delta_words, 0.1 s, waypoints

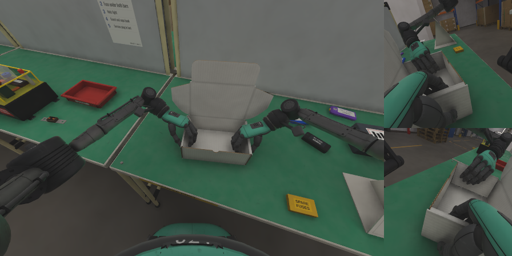R 202 504 291, -14 94 -33, -99 -10 13, 26, tips 15 26 125, 21 67 125, 4 67 125, -13 67 121, -28 70 109. L -32 482 316, 20 86 -47, -95 28 13, 25, tips 15 -33 124, 21 -71 125, 4 -75 126, -12 -77 121, -27 -70 110. Base. Head 0 46. Camera 529, 0 77 63, 100 0 0

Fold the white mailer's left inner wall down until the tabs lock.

R right 2 down 11 near 3 tipnear 3 close 1t500500500i500500500m500499499r500500500l501500500 L left 1 away 3 tipnear 1 tipright 3 close 5t501491497i500505499m500503499r500501500l500500500 B500500500 E500500
